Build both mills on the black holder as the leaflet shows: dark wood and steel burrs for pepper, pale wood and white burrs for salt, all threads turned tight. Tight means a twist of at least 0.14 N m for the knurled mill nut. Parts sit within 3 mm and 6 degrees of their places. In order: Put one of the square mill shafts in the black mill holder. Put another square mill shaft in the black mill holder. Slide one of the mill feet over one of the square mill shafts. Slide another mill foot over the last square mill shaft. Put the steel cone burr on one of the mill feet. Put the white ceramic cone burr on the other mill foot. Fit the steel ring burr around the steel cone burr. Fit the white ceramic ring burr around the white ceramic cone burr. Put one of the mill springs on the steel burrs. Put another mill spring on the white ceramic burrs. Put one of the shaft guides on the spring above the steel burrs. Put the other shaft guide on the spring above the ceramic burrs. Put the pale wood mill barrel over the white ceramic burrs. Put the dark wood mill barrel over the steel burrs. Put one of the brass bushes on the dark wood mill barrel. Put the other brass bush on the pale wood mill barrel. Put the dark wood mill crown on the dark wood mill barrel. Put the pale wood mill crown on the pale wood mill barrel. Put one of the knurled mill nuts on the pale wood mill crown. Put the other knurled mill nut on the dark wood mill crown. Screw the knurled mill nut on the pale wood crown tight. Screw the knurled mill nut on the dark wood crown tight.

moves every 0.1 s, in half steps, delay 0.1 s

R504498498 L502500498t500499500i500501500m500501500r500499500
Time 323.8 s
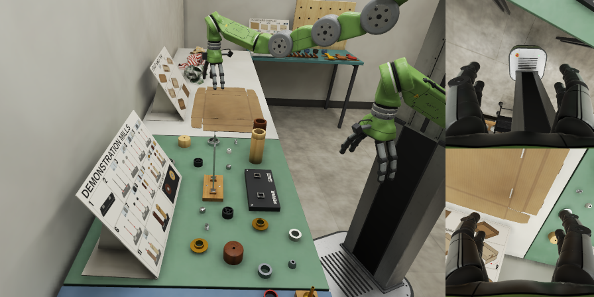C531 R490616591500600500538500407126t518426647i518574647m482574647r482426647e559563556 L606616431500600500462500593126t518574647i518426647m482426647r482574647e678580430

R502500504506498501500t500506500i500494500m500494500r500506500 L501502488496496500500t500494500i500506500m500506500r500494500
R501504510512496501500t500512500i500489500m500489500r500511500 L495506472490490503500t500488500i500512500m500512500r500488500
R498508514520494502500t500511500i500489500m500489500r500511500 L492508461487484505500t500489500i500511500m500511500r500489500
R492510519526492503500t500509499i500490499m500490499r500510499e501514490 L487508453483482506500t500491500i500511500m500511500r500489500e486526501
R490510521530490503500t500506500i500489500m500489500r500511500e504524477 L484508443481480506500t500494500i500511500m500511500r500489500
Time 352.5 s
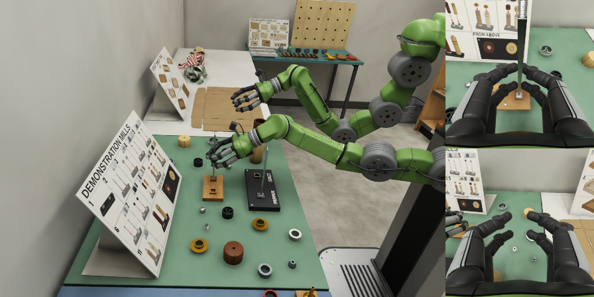C531 R516616527411544489488500599024t518480646i518520646m482520646r482480646e627640521 L495642468415553499499500600000t518505647i518491647m482490647r482510647e618617436

Lt500499500i500503500m500501500r500499500
Lt500496498i500505497m500506497r500494497
hold
Lt500495498m500506498r500493498
Li500505498m500506498r500494498
L502488500
L502476500
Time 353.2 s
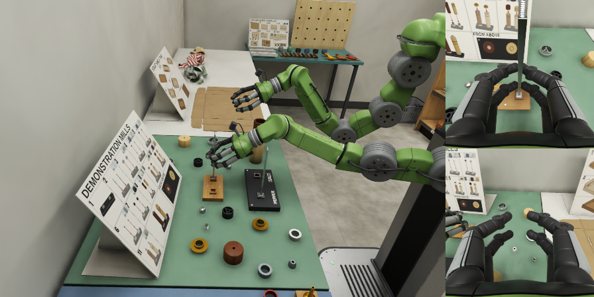C531 R516616527411544489488500599024t518480646i518520646m482520646r482480646e627640521 L495642468415553499499500600000t518504647i518492646m482491647r482509647e618617436

L502466500
L510466499t500497498i500505498
L536472502
L567484507
L590496511500498500500
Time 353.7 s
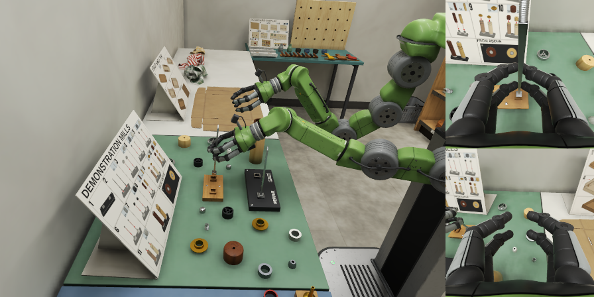C531 R516616528411544489488500599024t518480646i518520646m482520646r482480646e627640521 L497636468415553499499500600000t518504646i518492646m482491647r482509647e620616436

L600498513t500497499
L600500513
L592502512
L571502508i500504498
L549502505
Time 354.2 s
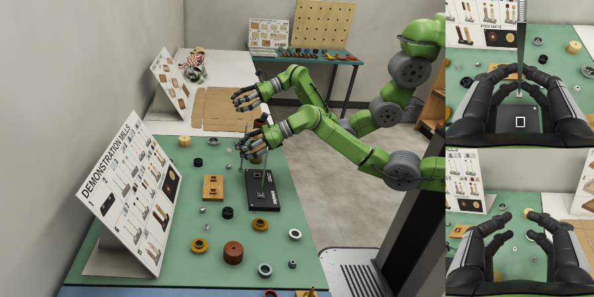C531 R516615528411544489488500599024t518480646i518520646m482520646r482480646e627640521 L522635472415553499499500600000t518504646i518492646m482491647r482509647e637623432

L526500501
L510500499
Lt500498499
hold
hold
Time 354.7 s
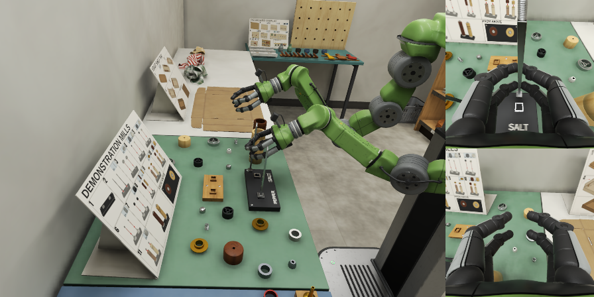C531 R516616527411544489488500599024t518480646i518520646m482520646r482480646e626640521 L528635473415553499499500600000t518504646i518492646m482491647r482509647e642624431

L502500502497500494500
L502502504493502489500
L501504510486504483500
L501508512482504478500
L501506514481504474500
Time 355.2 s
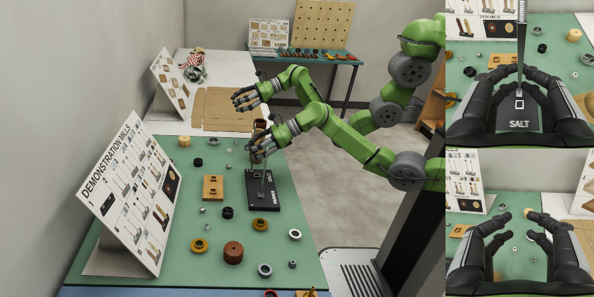C531 R516616527411544489488500599024t518480646i518520646m482520646r482480646e626640521 L528637474419559497500506600000t518505646i518492646m482491647r482509647e639622433

L502506516479504472500
L502506516479504472500
L501506514481502474500
L501504510486502479500
L501502506491502487500
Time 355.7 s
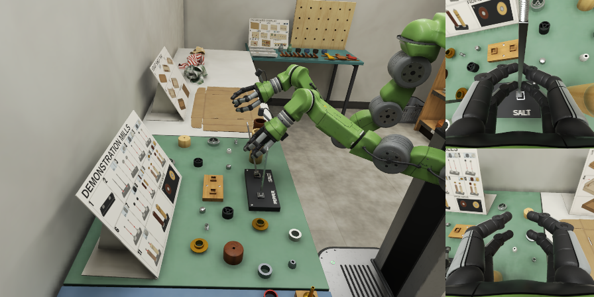C531 R516616528411544489488500599024t518480646i518520646m482520646r482480646e626640521 L528640478435575486506523597000t518505646i518492646m482491647r482509647e629612441

L502504502495502492500
L502506500
L498506500
L496504500
L494500501
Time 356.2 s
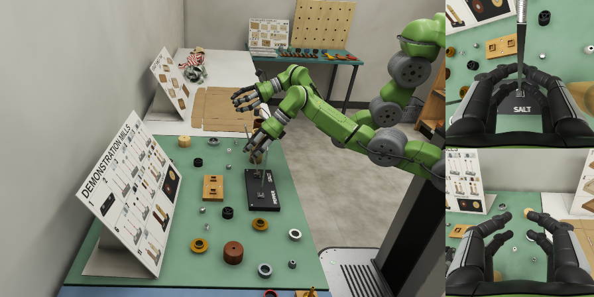C531 R516616527411544489488500599024t518480646i518520646m482520646r482480646e627640521 L528641479440578484509527596000t518505646i518492646m482491647r482509647e626609444

L496498500
L498498502
L500500502502500502500
L510496495509500513500
L520494484519500524500
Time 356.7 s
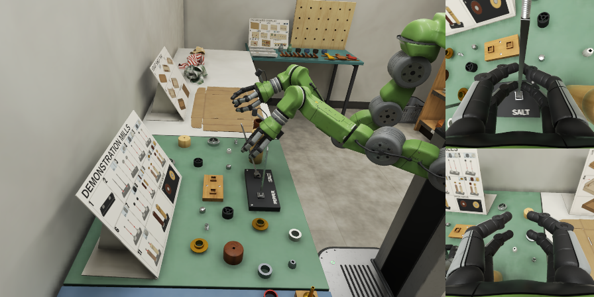C531 R516616528411544489488500599024t518480646i518520646m482520646r482480646e627640521 L526642480440578484509527596000t518505646i518492646m482491647r482509647e625609444

L527494475525500531500
L529494473528500533500
L527498475526500533500
L524502477523500530500
L518506484514500519500
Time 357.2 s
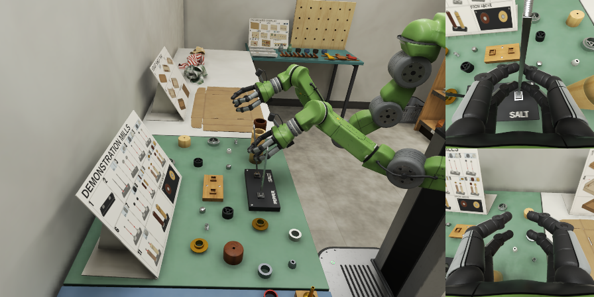C531 R516615527411544489488500599024t518480646i518520646m482520646r482480646e626640521 L532640476421562499505508600000t518505646i518492646m482491647r482509647e641622432

L511510493
L506510497
L504508498
L504506498
Li500503499
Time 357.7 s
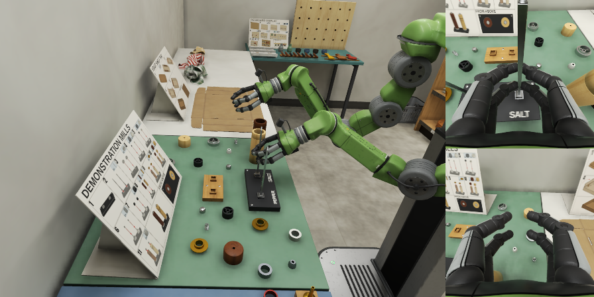C531 R516616527411544489488500599024t518480646i518520646m482520646r482480646e626640521 L534641474417555503505502600000t518505646i518492646m482491647r482509647e647626427

hold
hold
L502502500502496502500t500498498
L502500498502494502500
L504500498500494502500
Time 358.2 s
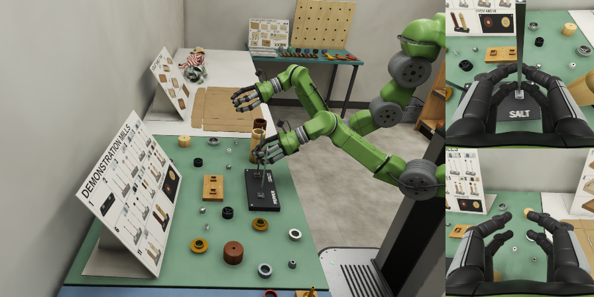C531 R516616527411544489488500599024t518480646i518520646m482520646r482480646e626640521 L535641474416554502504502600000t518505646i518491646m482491647r482509646e647626427

L504500500500494502500t500498499
L504502500500494502500
L502504498500494502500
L502506498i500504498
L502506498500500500500
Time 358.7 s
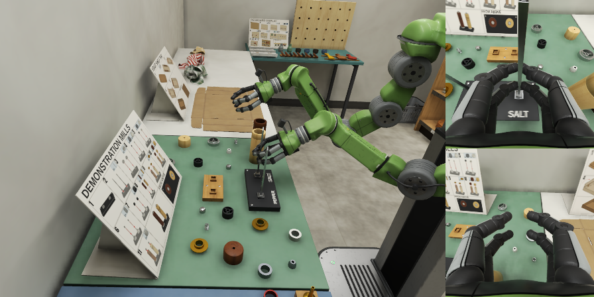C531 R516615527411544489488500599024t518480646i518520646m482520646r482480646e626640521 L535641473415553498498501600000t518505646i518492646m482491647r482509646e647626428

L502508498
L502510498i500503499
hold
hold
hold
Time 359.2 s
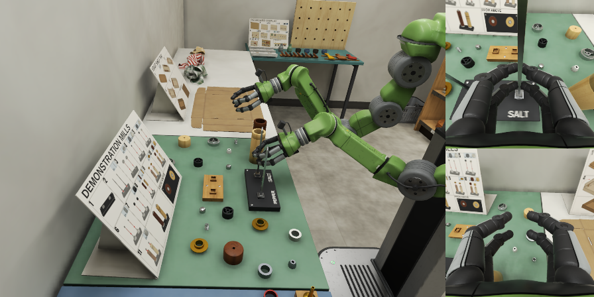C531 R516616527411544489488500599024t518480646i518520646m482520646r482480646e626640521 L535643473415553498498501600000t518505646i518492646m482491647r482509646e647627428

L502494498
L502486498
L502480498
L500476498
L486480499502500500500
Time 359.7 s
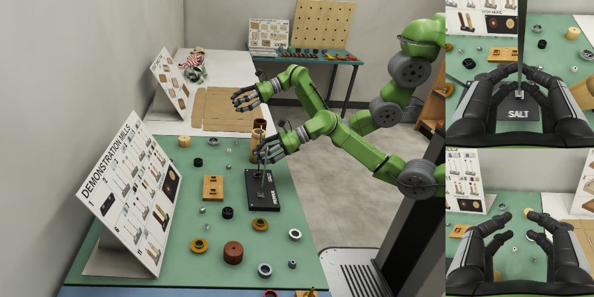C531 R516616527411544489488500599024t518480646i518520646m482520646r482480646e626640521 L535640473415553498498501600000t518505646i518492646m482491647r482509646e647626428

L472488499
L468496499
L472500499
L484500498
hold
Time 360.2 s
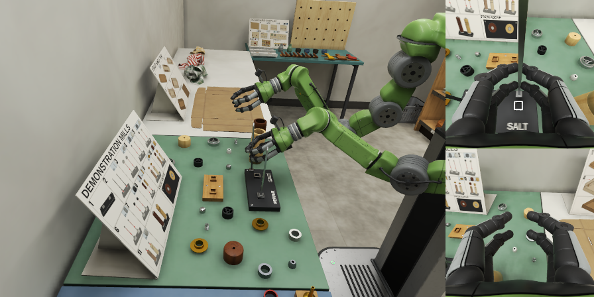C531 R516616528411544489488500599024t518480646i518520646m482520646r482480646e626640521 L528639473415553498498500600000t518505646i518492646m482491647r482509646e642625431

hold
hold
hold
hold
hold
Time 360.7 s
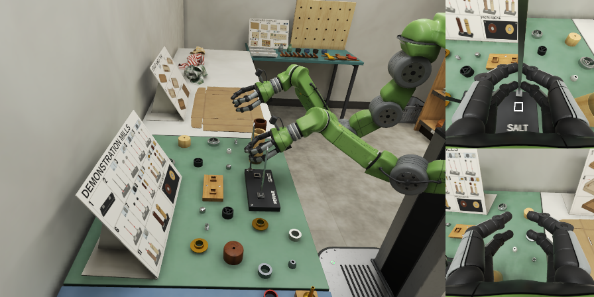C531 R516616527411544489488500599024t518480646i518520646m482520646r482480646e626640521 L528638473415553498498500600000t518505646i518492646m482491647r482509646e642624431

hold
hold
L504502502495500494500
L505504506491500489500
L505506512482500482500
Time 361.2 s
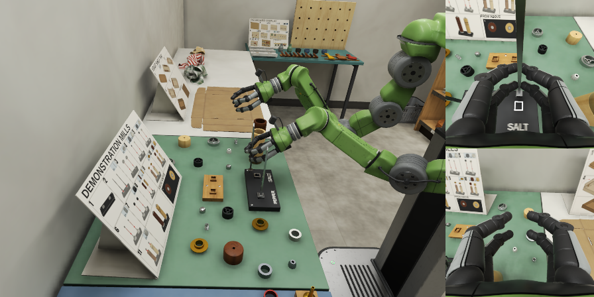C531 R516615527411544489488500599024t518480646i518520646m482520646r482480646e626640521 L528639474417555497498503600000t518505646i518492646m482491647r482509646e641624431

L505508513477500476500
L507508513473498475500
L507506513473498475500
L507504511480500478500
L505504508486500483500
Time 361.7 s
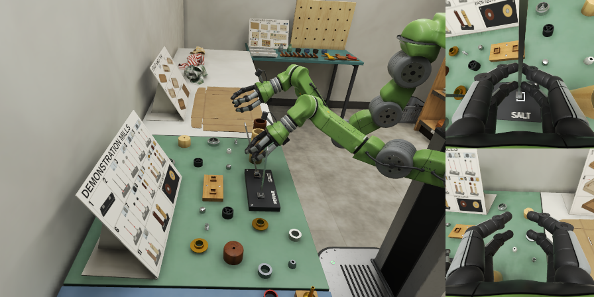C531 R516616528411544489488500599024t518480646i518520646m482520646r482480646e626640521 L529642477430569483500524597000t518505646i518492646m482491647r482509647e633617440

L504506504
L502506500498500498500
L500508500
L496504500
L494500501
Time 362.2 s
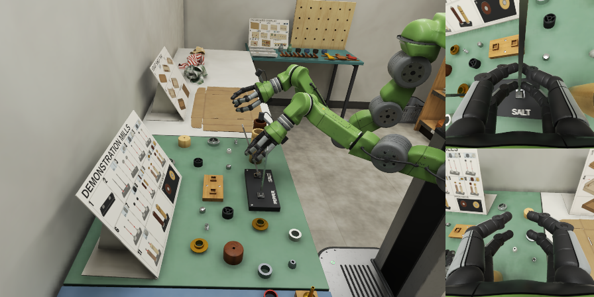C531 R516616527411544489488500599024t518480646i518520646m482520646r482480646e627640521 L529644478433572480502529596000t518505646i518492646m482491647r482509647e630614443

L494496501
L496498502
L500498502502500502500i500504499
L510498495511500513500
L519496486521500524500
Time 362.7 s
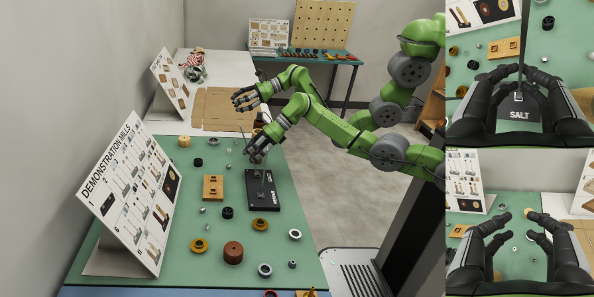C531 R516616528411544489488500599024t518480646i518520646m482520646r482480646e627640521 L528644479432571481501527596000t518505646i518492646m482491647r482509647e629614443

L526498479525500529500t500488494i500517492m500519491r500481491
L526496477525500531500t500479488i500529482m500532481r500469481
L524500477526500533500t500475484i500534476m500537475r500464475
L522502482524500532500
L517506486514500521500t500476485r500465476
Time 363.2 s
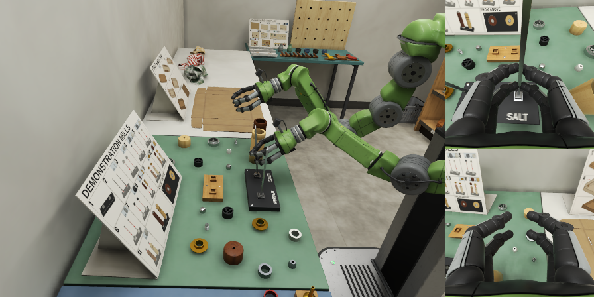C531 R516615527411544489488500599024t518480646i518520646m482520646r482480646e626640521 L533643475415553495497505600000t518503645i518494645m482492646r482507646e643625431

L509506493t500475485i500534477
L506506495
L506504497
hold
hold
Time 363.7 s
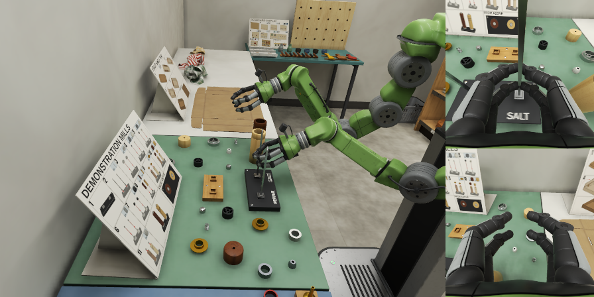C531 R516616528411544489488500599024t518480646i518520646m482520646r482480646e626640521 L535644473412548497497501600000t518503645i518493646m482492646r482507646e649629427

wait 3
Lt500476485i500534477m500535476r500465477
Lt500485490i500525485m500526484r500475485
Lt500503498i500504496m500505495r500495496
Lt500517501i500488501m500490500r500510500
Lt500517501i500485502m500488501r500513501
Lt500512502m500487502r500513502
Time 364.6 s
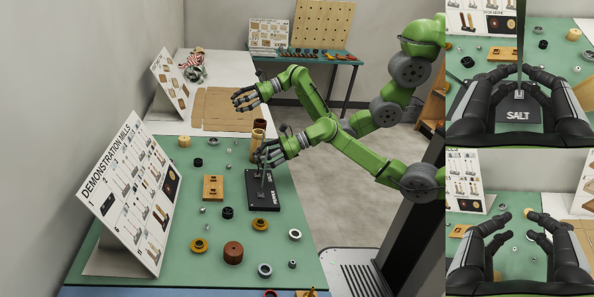C531 R516616527411544489488500599024t518480646i518520646m482520646r482480646e626640521 L535645473412548497497501600009t518513646i518489645m482488645r482512645e649629427

Lm500494501r500506501
Li500498500m500499500r500501500
Lt500499500
hold
Li500501500
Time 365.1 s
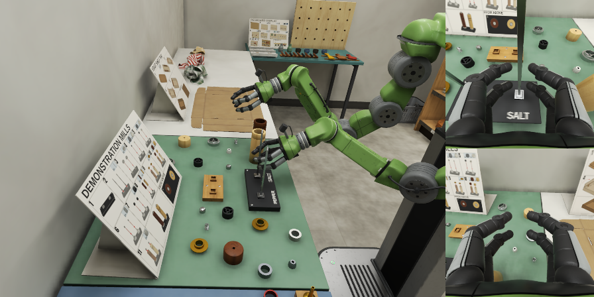C531 R516616527411544489488500599024t518480646i518520646m482520646r482480646e626640521 L535645473412548497497501600025t518521647i518480647m482480647r482520646e649629427

hold
hold
hold
hold
hold
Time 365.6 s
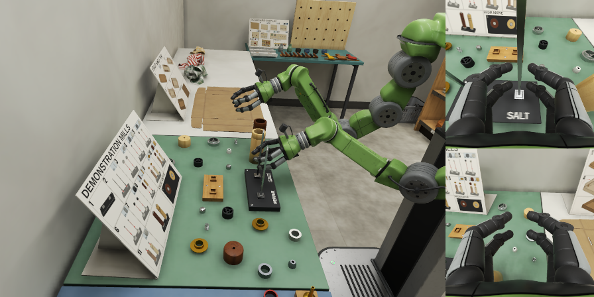C531 R516616527411544489488500599024t518480646i518520646m482520646r482480646e626640521 L535645473412548497497501600024t518520647i518480647m482480647r482520646e649629427

hold
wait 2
R497508512500498502500t500494500i500506500m500506500r500494500 L520486500
R491522529500494502500t500488500i500512500m500512500r500488500 L538472500
R483538550500492500500t500484500i500516500m500516500r500484500 L550456495
R479550563500490502500t500483500i500518500m500518500r500482500 L549440487
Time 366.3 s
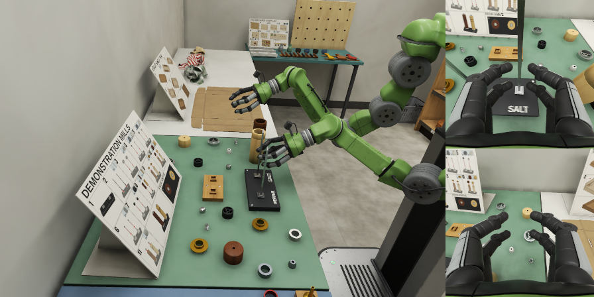C531 R514619531411544487485500599040t518472646i518528647m482528647r482472646e627641522 L540641473412548497497501600024t518520647i518480647m482480647r482520646e651628426

R471562567500488502500t500488500i500513500 L529422471500500500500
R468572560500486502500 L503408455
R464580538498484504500 L488400445500502502500
R461586514498484504500 L484400443
R463584490500486502500e493496507 L484398443500502502500e474482505
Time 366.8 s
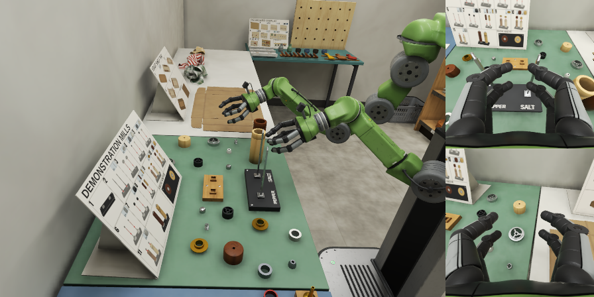C531 R505638545413542475473501596070t518457646i518543647m482543646r482457646e625640530 L543619464412547498498500600024t518520647i518480647m482480647r482520646e654624423

R467574473502488502500e494494499 L486400441e463488510
R477556470500492502500e489500495 L483412431500502502500
R485538475500494502500e496502496 L477426418500502502500e459492496
R492516483e496498496 L474456406500504502500e470500483
R499502492 L471486397
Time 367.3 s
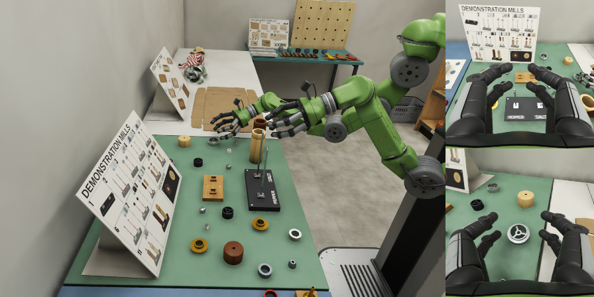C531 R498653540415541468464500593070t518457646i518543647m482543646r482457646e622640530 L538597446411546501501500600024t518520647i518480647m482480647r482520646e646621423

L471518395500502502500
L471534397500502502500
L471540397500502502500
L471542397
L471544399500502502500
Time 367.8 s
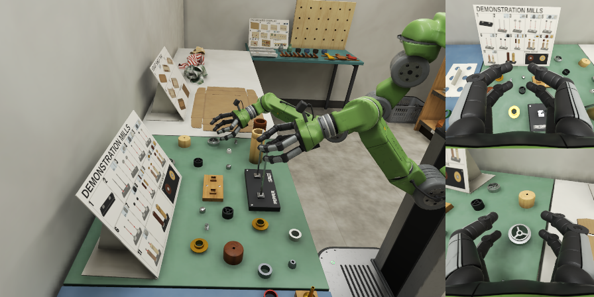C531 R498653540415541468464500593070t518457646i518543647m482543646r482457646e622639530 L529603419411545503504500600024t518520647i518480647m482480647r482520646e645623415

L471544399
L471540402500502502500
L474536410
L480528430500500502500
L489520451
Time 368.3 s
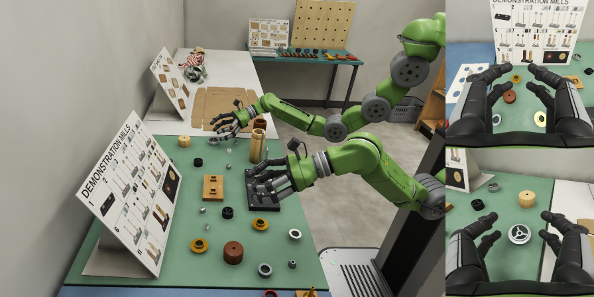C531 R498653540415541468464500593070t518457646i518543647m482543646r482457646e622639530 L521614395411545505506499600024t518520647i518480647m482480647r482520646e642626408

L495508474
R502498500
L502496500498500502500
hold
hold
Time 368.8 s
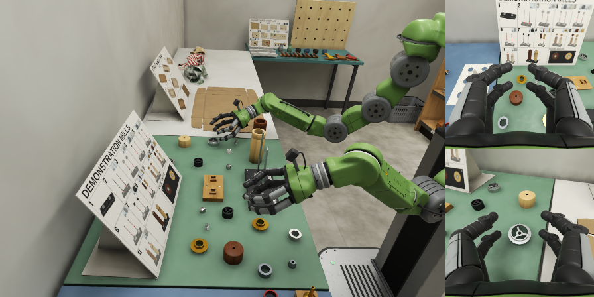C531 R498653540415541468464500593070t518457646i518543647m482543646r482457646e622639530 L520616390410544505506500600024t518520647i518480647m482480647r482520646e641626406

hold
hold
hold
R502498502 L502500502
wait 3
R497510494
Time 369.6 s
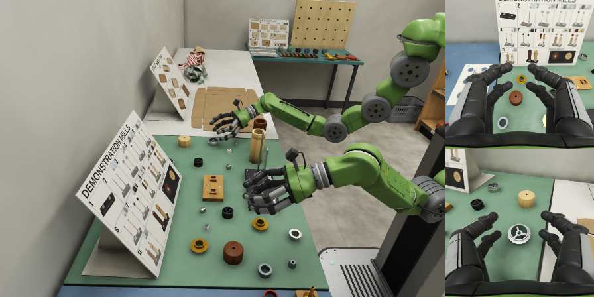C531 R498653540415541468464500593070t518457646i518543647m482543646r482457646e622639530 L520616390410544505506500600024t518520647i518480647m482480647r482520646e641626406

R491522489
R487528489
R487528493t500503500i500497500m500497500r500503500
R489526493t500509500i500492500m500491500r500509500
R491522493t500512500i500488500m500488500r500512500
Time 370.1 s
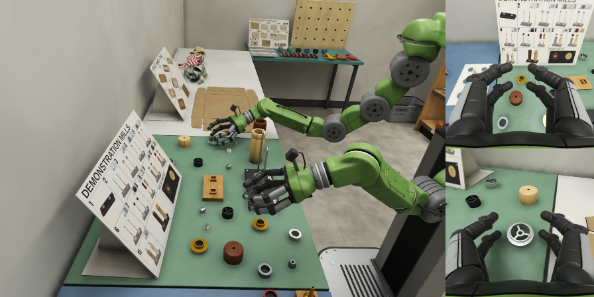C531 R495660538415541467464500593067t518459646i518541647m482541646r482459646e620639530 L520616390410544505506500600024t518520647i518480647m482480647r482520646e641626406

R496512496t500501500i500498500m500498500r500502500
Rt500505499i500492499m500492499r500508499
Rt500510498i500485497m500485497r500515497
Rt500516497i500478495m500478495r500522495
Ri500484496m500480495
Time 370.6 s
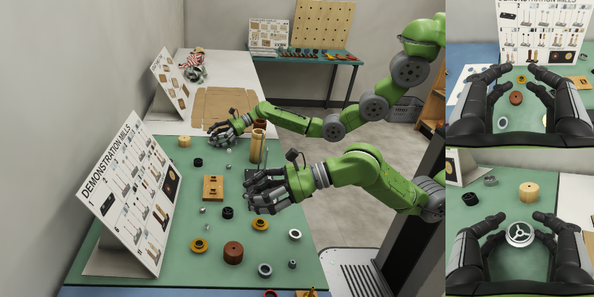C531 R494662538415541468464500593036t518473645i518525645m482532646r482468646e619639529 L520616390410544505506500600024t518520647i518480647m482480647r482520646e641626406

R502494500t500503499i500495499m500483496r500517496
R502478498t500491503i500514504m500497501r500503501
R504458496500502500500m500496500
R507430489500508500500m500495500r500505500
R510410483500512500500
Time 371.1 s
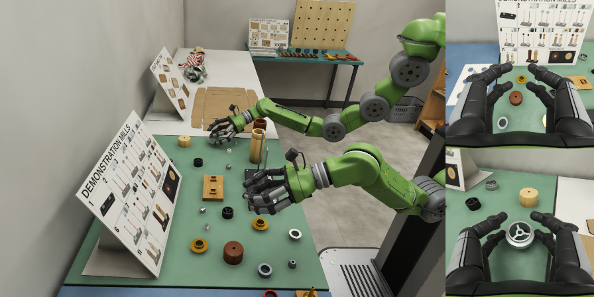C531 R494657537414541469466500594039t518472646i518527646m482533647r482467647e620639529 L520616390410544505506500600024t518520647i518480647m482480647r482520646e641626406

R512398477500514500500m500493499r500507499
R513394474500514500500
R514392476500514500500m500492499r500508499
R514394476500514500500r500509499
R518400466500516500500m500491499
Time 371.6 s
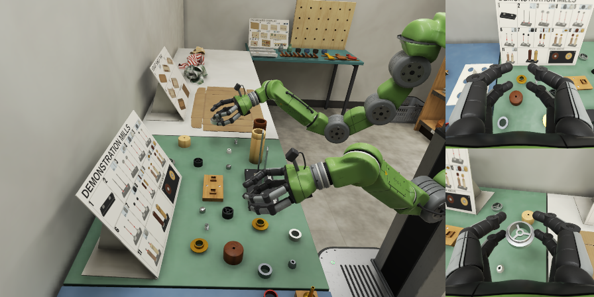C531 R497630532411541480478500598043t518471647i518529646m482533647r482467647e621637525 L520616390410544505506500600024t518520647i518480647m482480647r482520646e641626406

R525406453500516500500m500490498r500510498
R533422436500516500500
R542440421500516500500m500489498r500511498
R547464411500516500500m500488498r500511497
R550478406500516500500e521512448
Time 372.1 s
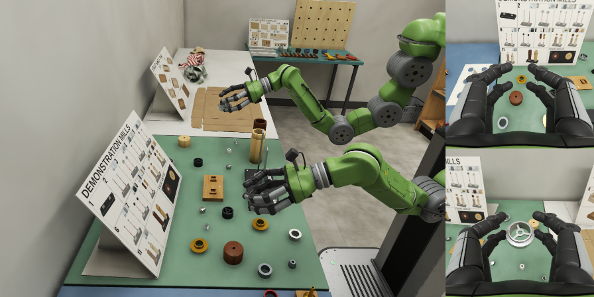C531 R505610517409541494493500600043t518471647i518529646m482532647r482468647e620635517 L520616390410544505506500600024t518520647i518480647m482480647r482520646e641626406

R552488404500516500500m500487497r500512497e523514447
R552488404500514500500e523508447
R550490404500514500500m500486497r500513497e521502450
R552490404500514500500m500486497e519500448
R549490408500514500500m500485497r500514497e513498448
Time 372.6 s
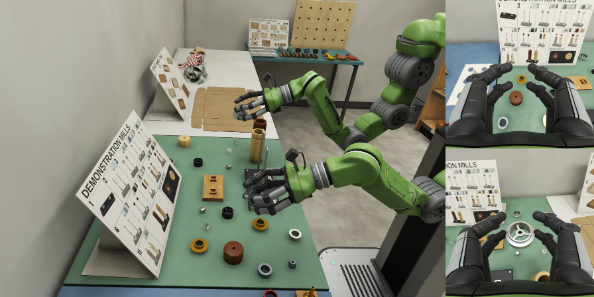C531 R518607492409541507507500600043t518471647i518529646m482532647r482468647e626637504 L520616390410544505506500600024t518520647i518480647m482480647r482520646e641627406

R545490415500512500500e509494451
R535494434500508500500m500484496r500515497e506494461
R526496457500506500500e503494474
R514498478m500483496r500516496e501496486
Rm500483496e498498496
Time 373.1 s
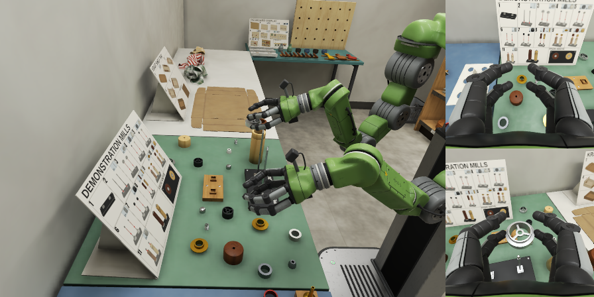C531 R528605475410540515516500599043t518471647i518529646m482532647r482468647e629636493 L520616390410544505506500600024t518520647i518480647m482480647r482520646e641627406

Rm500482496r500517496
hold
Rm500481495r500518496
R502498502
R502498504m500480495r500519496
hold
Rr500520495
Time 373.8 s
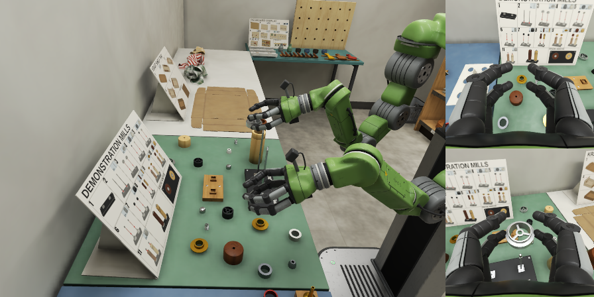C531 R528605475410540515516500599043t518471647i518529646m482532647r482468647e629636492 L520616390410544505506500600024t518520647i518480647m482480647r482520646e641627406

Rm500479494
Rr500521495
hold
R510500501m500478494r500522494
R524502497
R538502494r500523494
R542502494500500502500m500477494
